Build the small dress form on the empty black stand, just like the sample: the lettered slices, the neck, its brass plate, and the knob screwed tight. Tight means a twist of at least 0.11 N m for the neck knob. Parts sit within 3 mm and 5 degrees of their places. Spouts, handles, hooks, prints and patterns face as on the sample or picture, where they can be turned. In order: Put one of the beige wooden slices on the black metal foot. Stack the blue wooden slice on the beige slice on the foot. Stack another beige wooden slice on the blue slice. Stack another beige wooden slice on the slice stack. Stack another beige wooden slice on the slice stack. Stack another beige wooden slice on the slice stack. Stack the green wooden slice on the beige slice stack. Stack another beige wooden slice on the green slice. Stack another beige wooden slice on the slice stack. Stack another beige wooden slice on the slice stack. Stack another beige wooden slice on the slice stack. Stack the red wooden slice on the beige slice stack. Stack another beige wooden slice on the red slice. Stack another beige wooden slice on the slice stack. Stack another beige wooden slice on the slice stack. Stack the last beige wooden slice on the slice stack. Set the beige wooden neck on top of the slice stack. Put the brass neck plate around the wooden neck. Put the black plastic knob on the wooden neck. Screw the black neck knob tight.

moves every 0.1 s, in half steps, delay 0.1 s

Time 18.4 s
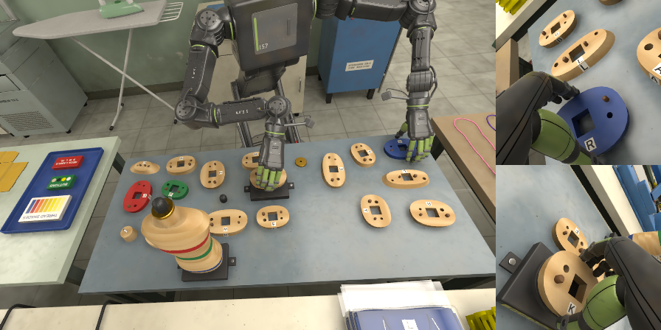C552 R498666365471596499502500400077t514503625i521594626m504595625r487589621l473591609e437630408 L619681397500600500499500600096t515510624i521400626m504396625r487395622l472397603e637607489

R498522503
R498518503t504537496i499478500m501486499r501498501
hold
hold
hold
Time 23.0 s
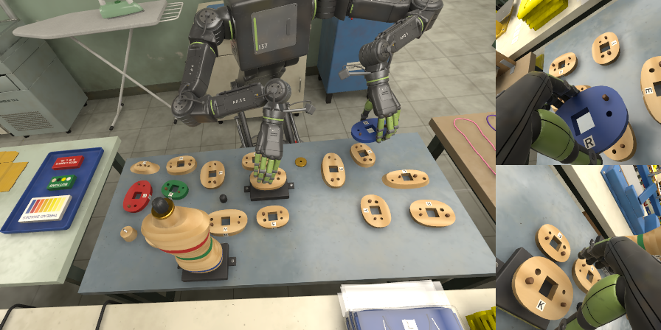C552 R496652365471596500501500400096t515489623i521604625m504604626r487605622l472601604e435624405 L582651394499600500473500596082t514500626i521402627m504404626r488406622l473406607e630600470

Lt501469500i499518502m500511500r500504500 B504451465
B504445460
B504442459
Lt501469500r500502500 B504443460
L504498505500500500500 B503447463
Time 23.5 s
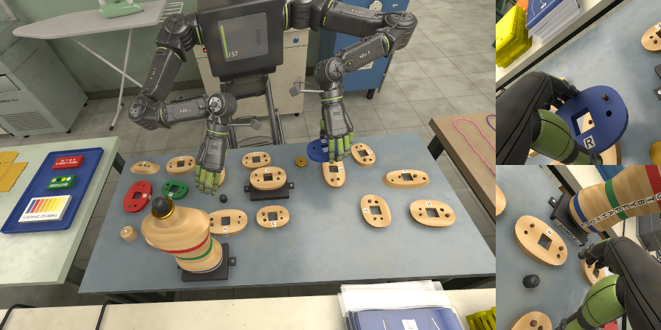C552 R446652358472596505487501401096t515489623i521604625m504604626r487605622l472601604e389624408 L535651374500600500487500599082t515500626i521403627m504404626r487406622l473406607e592600440

B503454467
B503465474
B502477483
B501490493
hold
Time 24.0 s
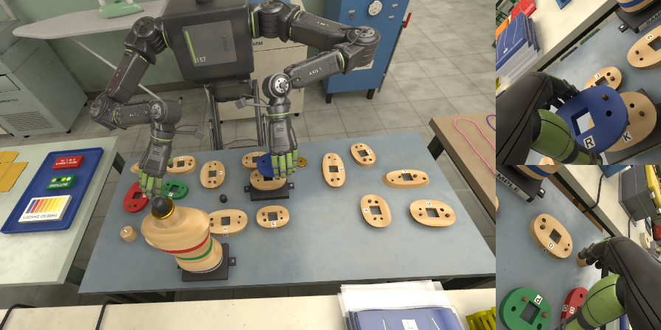C552 R413652359473596507477501403096t515489623i521604625m504604626r487605622l472601604e366624412 L503651365500600500497500600082t515500626i521402627m504404626r487406622l473405607e570600428

hold
hold
hold
hold
hold
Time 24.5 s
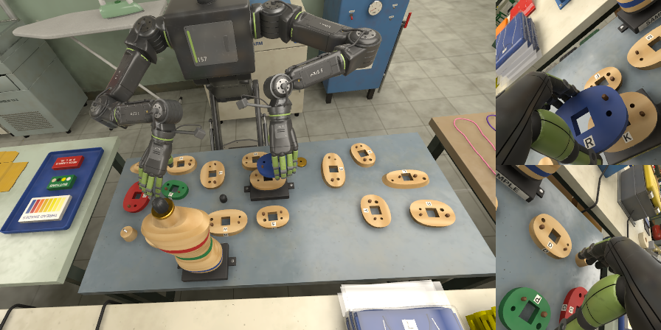C552 R415652359472596507477501403096t515489623i521604625m504604626r487605622l472601604e366624412 L505651366500600500497500600082t515500626i521402627m504404626r487406622l473405607e571600428

hold
hold
L492506501499500502500
L482514502
L473526503499500504500
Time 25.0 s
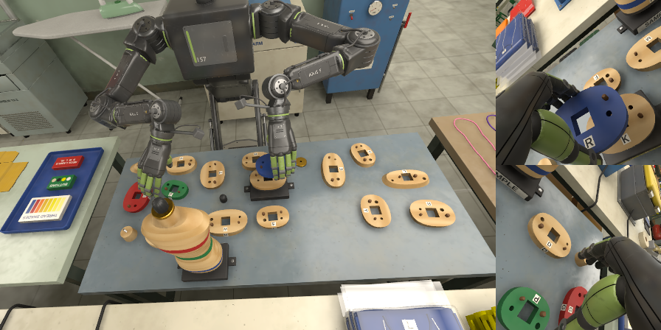C552 R414652359472596507477501403096t515489623i521604625m504604626r487605622l472601604e366624412 L503653366499600500497500600082t515500626i521402627m504404626r487406622l473405607e570601427

L470532501
L477532501499500502500
L489526502t502470500
L496520502
L499514502
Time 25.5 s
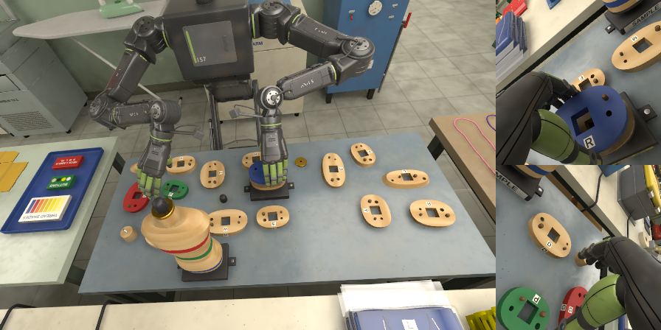C552 R414652359472596507477501403096t515489623i521604625m504604626r487605622l472601604e366624412 L498661366497600499497501600082t515500626i521402627m504404626r487406622l473405607e567606425

L499512502
L500512503
L500512503
L500518503
L500522503
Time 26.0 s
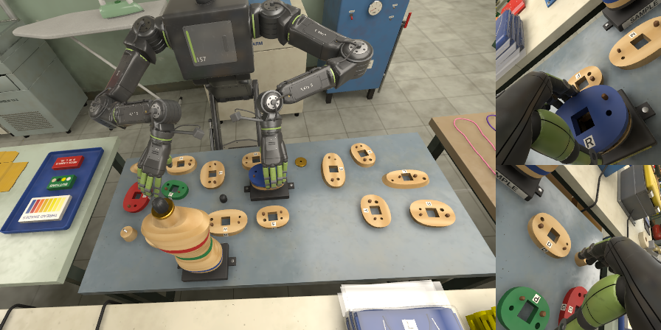C552 R414652359472596507477501403096t515489623i521604625m504604626r487605622l472601604e366624412 L498664366497600499497501600082t516500626i521403627m504404626r487406622l473405607e567608425

L500524503
L500518503
Lt500470500r500500501
hold
Lm501510500r500502500
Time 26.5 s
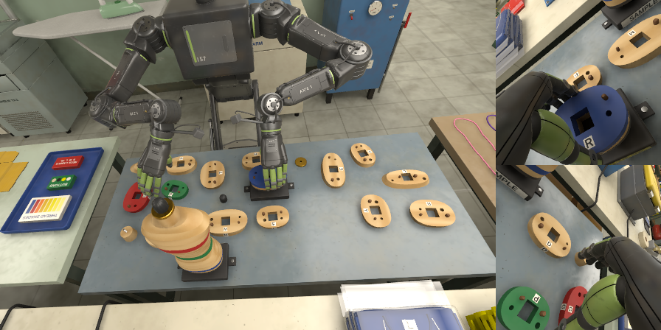C552 R414652359472596507477501403096t515489623i521604625m504604626r487605622l472601604e366624412 L497665365497600498497502600082t515501626i521403627m504405626r487406622l473405607e567608425

R500500497 Lt500477501i499512502m501507500
R497506481500500497500 L502506504t500492501i500504501m500502500r500501500l500499500
R493516461499498492500 L500498503500500500500t500501500i500499500m500499500r500498500
R490528434495498482500 L502496501t500503500i500498500m500497500r500496500l500497499
R483536415493498475500 Lt500503499i500497499m500496500r500495500l500496498
R480538406492496473500
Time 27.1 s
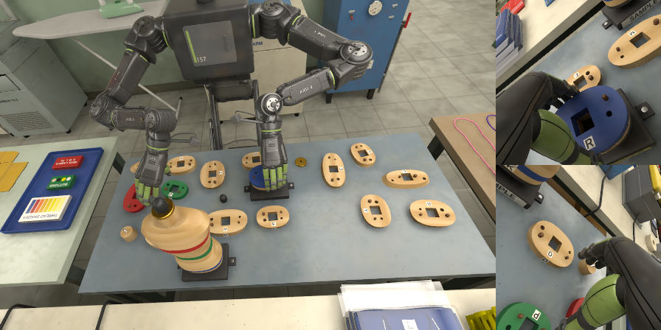C552 R413657347481598505478501402096t515489623i521604625m504604626r487605622l472601604e366625413 L498665365497600498497501600089t515505625i521400626m504402626r487403622l473403606e567608425

R482538407492496473500 Lt500501500
R487532428493496478500
R493522451495498487500 L499494504
R497508476 L499476504t500499500i500497499e498486496
L502454504e504472498
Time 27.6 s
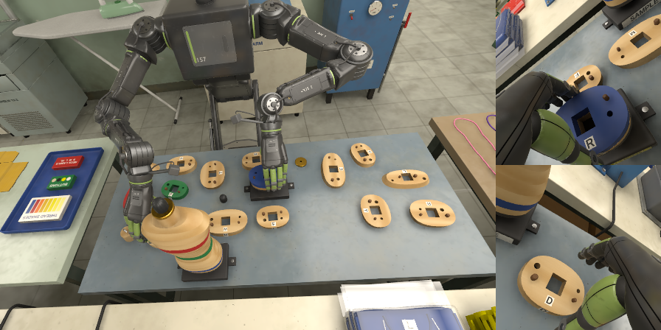C552 R410665327499600501481501402096t515489623i521604625m504604626r487605622l472601604e369627412 L498664365497600498497501600091t515506625i521400626m504400625r487401622l473403606e567607425

R499496502 L513424509500502500500t500501500m500496500r500496500l499495498
L530408516500506500500t500503499r500495500l499493497
L561422528501512498500t500504499
L591450541502518497500i500496499
L605474549501522498500
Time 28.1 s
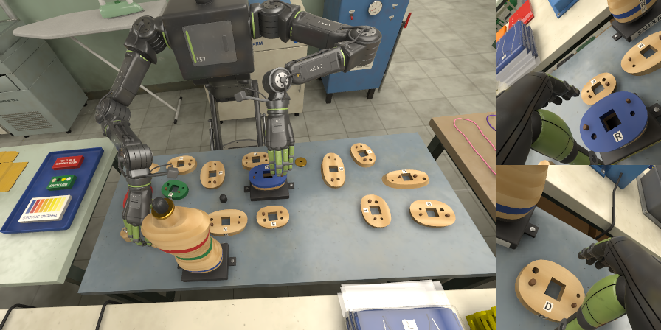C552 R410665327500600500481500402096t515489623i521604625m504604626r487605622l472601604e369627413 L508645370498600499504501600096t515509624i521400626m504396626r487396622l472398604e578598438

L609492549501522498500t500501500r500499499
L608504548501520498500t500501500
L596512545501518498500
L568520532500514497500
L537526516500508497500
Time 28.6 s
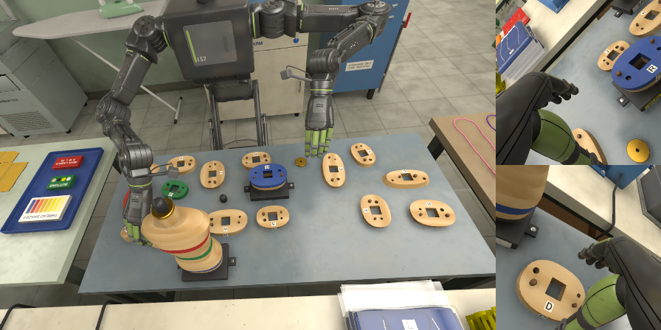C552 R410665327499600500481500402096t515489623i521604625m504604626r487605622l472601604e369627412 L536645382499600500522501598096t515510624i521396625m504396626r487395621l473398604e589595467

L514520508
hold
hold
hold
L499496502
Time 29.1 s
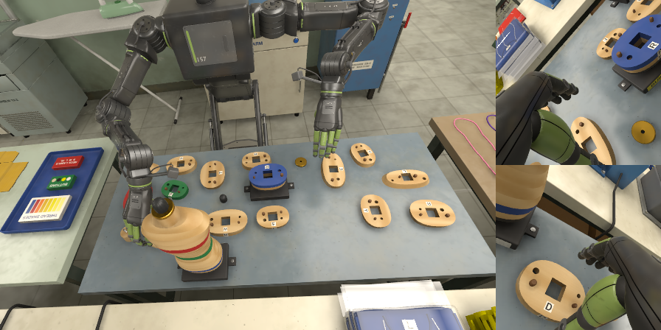C552 R410665327499600500481500402096t515489623i521604625m504604626r487605622l472601604e369627412 L539649384500600500524500597096t515510624i521396625m504396626r487395621l473398604e589595469

hold
hold
L497496500
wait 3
R504514498500498500500
R511530495
R509544497500498500500
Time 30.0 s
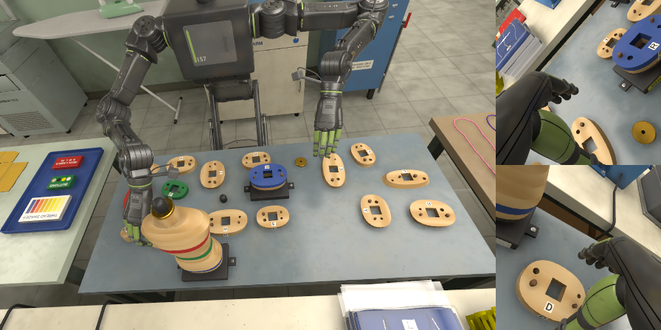C552 R411668326499600500481500402096t515489623i521604625m504604626r487605622l472601604e370628412 L539649384500600500524500597096t515510624i521396625m504396626r487395621l473398604e589595469

R503548500498498499500e505512503
R499542502
R499530502
R499516502
hold
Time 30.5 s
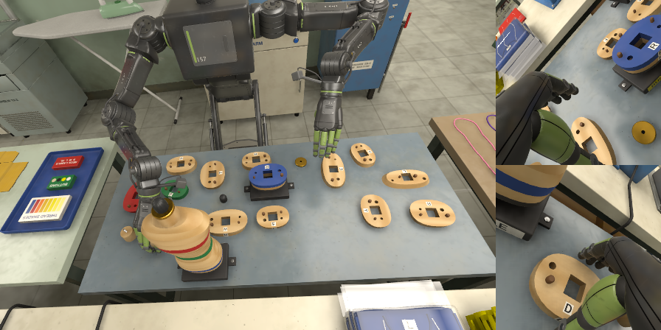C552 R412678326500600500482500402096t515489623i521604625m504604626r487605622l472601604e372631413 L539649383500600500524500597096t515510624i521396625m504396626r487395621l473398604e589595469

hold
Rt500505501i500494501m500495500r501494500l500494503
Rt500512501i500486501m500489500r501488500l500490505
Rt500513501m500489500r500488500l500495502
Ri500502499m500495500r500495500
Rt501511502i499498501m500501500l500502499
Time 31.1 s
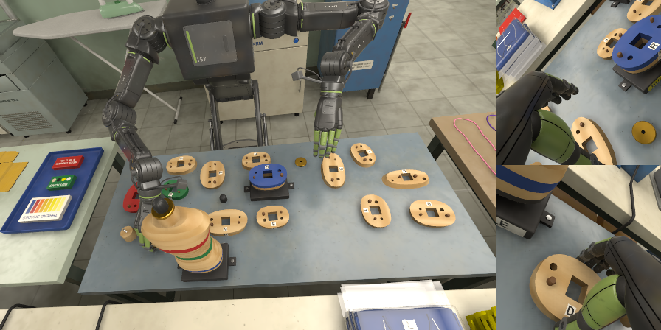C552 R412679326500600500482500402082t515497624i521594626m504595626r488593622l472593608e372631413 L539649383500600500524500597096t515510624i521396625m504396626r487395621l473398604e589595469

Rt501525502i499488502m500497500
R499494502t501535500i499481502m501491500r500494500
R499476502m501490500
R500450503t500533498i500480501m501488500l500499501
R510418507t500533497r501493500
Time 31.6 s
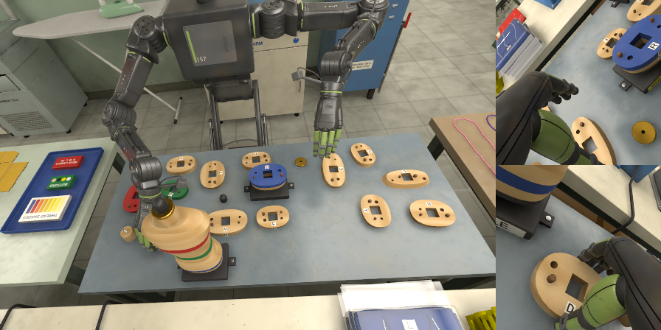C552 R412675326500600500482500402079t516502626i521596626m504596626r487594621l472595607e371630413 L539649383500600500524500597096t515510624i521396625m504396626r487395621l473398604e589595469

R525398513500498500500
R554406528500496500500
R582428543500494500500
R601456551500492500500e541490480
R609474554500492500500e550496481
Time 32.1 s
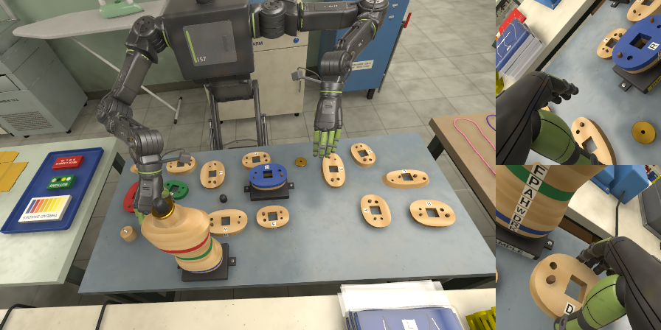C552 R427654333500600499486499401079t516501625i521595626m504595626r488593621l472593608e376624408 L539649384500600500524500597096t515510624i521396625m504396626r487395621l473398604e589595469

R610482555501492498500e559500482
R609484557501490498500t499534498r500493501e565500484
R611484558500490500500e571500486
R611484558500490500500e577498488
R611484558501490498500e582494491
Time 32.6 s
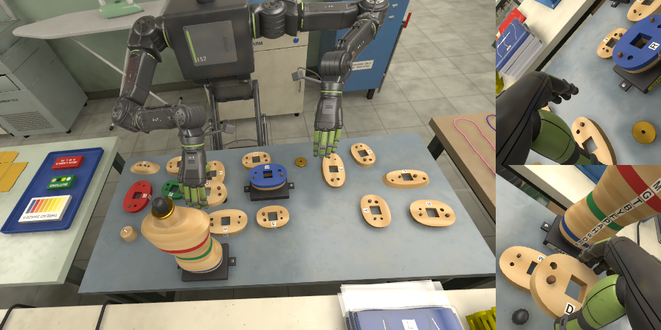C552 R458650348500600500495499400079t515501625i521595626m504595626r487593622l472593608e394624404 L539649383500600500524500597096t515510624i521396625m504396626r487395621l473398604e589596469

R609484557501492498500m500490500r501494500e586492496
R606486557500494500500e582474494
R600486553500494500500e571448489
R579486540e556444490
R551490528500496497500e538460495
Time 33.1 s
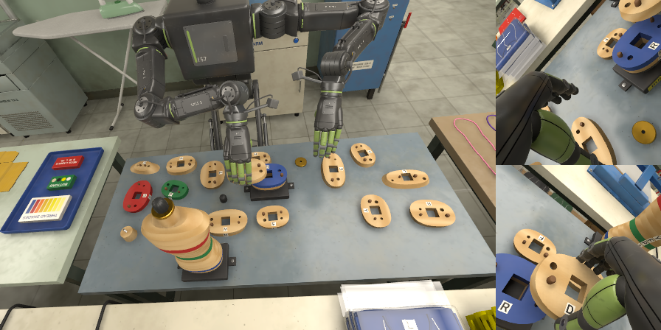C552 R487647363500600500501500400079t515501625i521595626m504595626r488593622l472593608e414615402 L539649384500600500524500597096t515510624i521396625m504396626r487395621l473398604e589596469

R523494516e518480498
R505496506500500500500
hold
hold
R513508502e513494502
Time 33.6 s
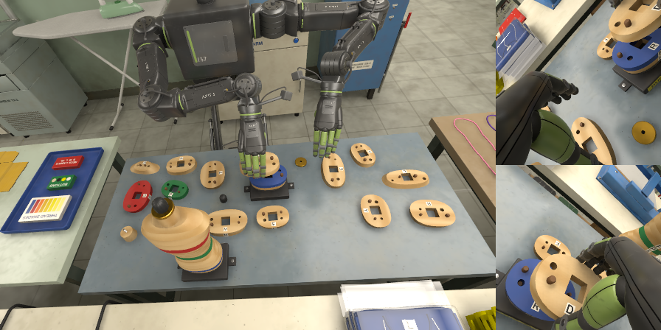C552 R492646365500600500502500400079t515501625i521595626m504595626r488593622l472593608e416612402 L539649383500600500524500597096t515510624i521396625m504396626r487395621l473398604e589596469

R528522502499498502500e528484502
R528532502e529486503
R519534501497500500500e520486502
R509526501
R499516502
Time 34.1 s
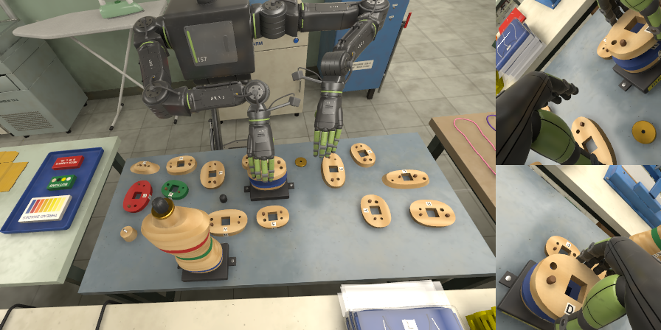C552 R498654365498600499502499400079t515501625i521595626m504595626r488593622l472593608e421609402 L539649383500600500524500597096t515510624i521396625m504396626r487395621l473398604e589596469

R496512502
R496514502
R498514503
R498514503
R498518503
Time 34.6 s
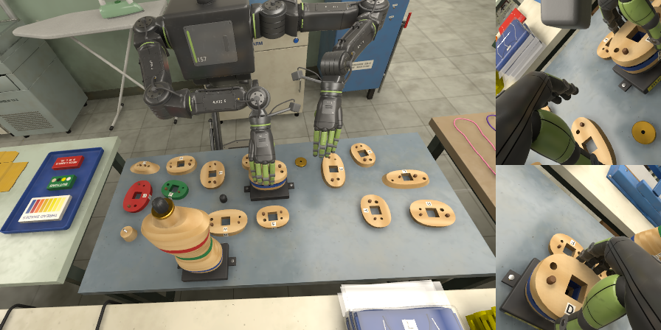C552 R498658365499600499502499400079t515501625i521595626m504595626r488593622l472593608e421612403 L539649384500600500524500597096t515510624i521396625m504396626r487395621l473398604e589596469

R496520502
R496516502
hold
hold
R498506503t500526500i500487501m500493500r501495500 Lt500499500i500501500m500501500r500501500l499500500
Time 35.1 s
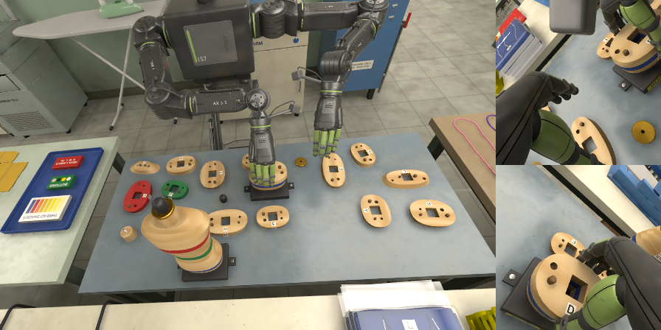C552 R498659365499600499502499400079t515501625i521595626m504595626r488593622l472593608e421612403 L539649384500600500524500597096t515510624i521396625m504396626r487395621l473398604e589596469

R499498502500500500500t500509501i500496501m500497500r500498500
R499498502t500499500i500501500m500501500r500501500l500501500
Rt500497500i500503500m500503500r500504500l500503499 Ll500498499
Rt500496500m500505500r500505500l500504498
Rt500493499i500506499m500508500r500508500l500507497
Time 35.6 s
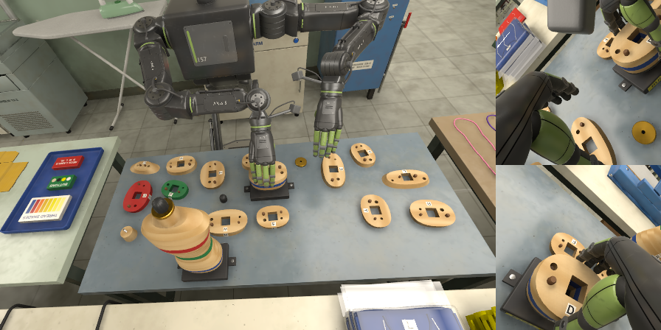C552 R498659365499600499502499400087t514496625i522598626m504598626r488597622l472596607e421612403 L539649383500600500524500597096t515509624i521398625m504397625r487396621l472398604e589596469

Ri500506499m500506500r500507500l500507496
R498494503t501496499r500506500
R499476502
R494454501r500501500l500500501e502472494
R481428499t500499500e483440486
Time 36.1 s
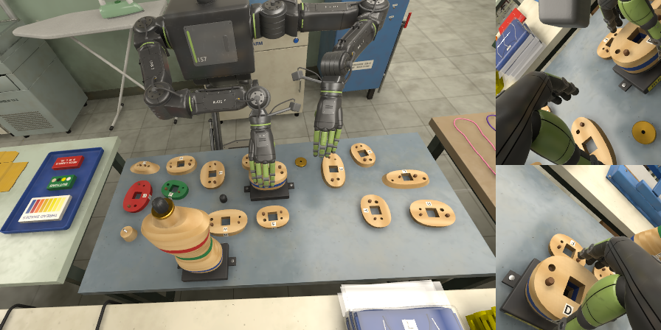C552 R498654365499600499502499400096t515490624i522604625m504604626r487605622l472603603e421609402 L539649383500600500524500597096t515509624i521398625m504397625r487396621l472398603e589596469

R462410495500498500500l500501500e462418481 L496494502
R431414491500496500500e430424481 L492476504
R406432491500494500500e407450484 L481456503
R391446492501492498500e394474494 L444450507500498500500
R388454493503490500500e390484501 L406456512501496498500
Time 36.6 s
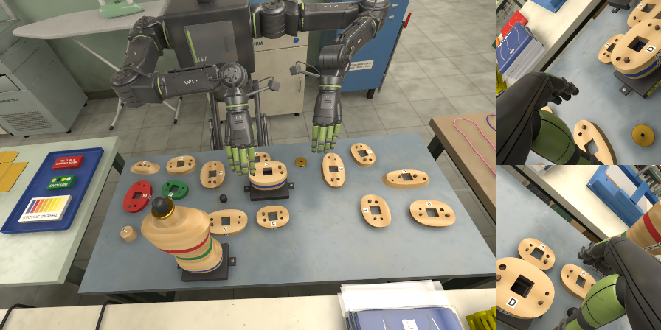C552 R478634363500600498507498400096t515490624i522604625m504604626r487605622l472603603e400594398 L534642384500600500523500597096t515509624i521398625m504397625r487396621l472398603e588595466

R385462493502490501500e390484511 L383474514501494498500
R384470495502490501500m500500499e391500519 L376490514500492500500e468502395
R384476499502490501500 L375498515500492500500e453496382
R384472499500490500500 L375494515498492499500
R381478500502490501500 L374498517500490500500
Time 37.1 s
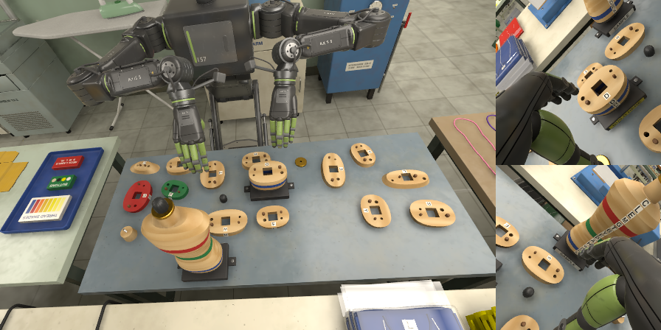C552 R447626362500600499517499401096t515490624i522604625m504604625r487605622l472604603e369593405 L501638387500600500517500599096t515509624i521398625m504397625r487396621l472398603e577594436

R381478500503490500500 L372498516500490500500
R381478500503490500500 L372498516500492500500
R382478501500492500500 L372498516500492500500e368496399
R385478500500492500500 L372498516500490500500e358492413
R395478500502494501500 L374498517500490500500e354494433
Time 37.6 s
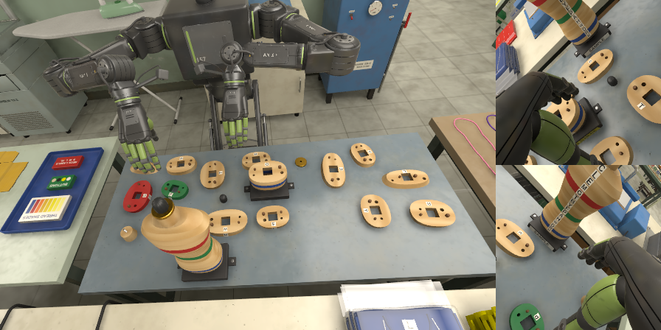C552 R414621362500600499525499403096t515490624i522604625m504604625r487605622l472604603e344593422 L466638391500600500507500600096t515509624i521398625m504397625r487396621l472398603e543594407

R420482500502496501500 L374498517500492500500e357472454
R446488501e473498532 L375498518500492500500e356446473
R474492502 L378500517500492500500e360456488
L379504516499492502500e366480499
L386530516499492502500
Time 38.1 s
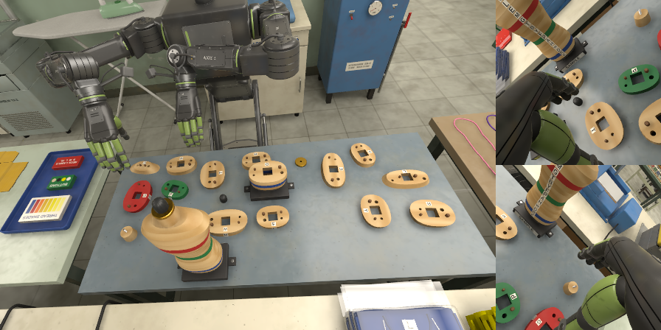C552 R401618362500600500527500404096t515490624i522604625m504604625r487605622l472604603e337592430 L431639395501600500499500600096t515509624i521398625m504397625r487396621l472398603e504585400

L398552514499494502500e390546514
Re501502498 L430582510499494502500e425576513
L462598505e462604513
R503498502 L486586502500498503500e486602512
L499562504500498503500e496576512
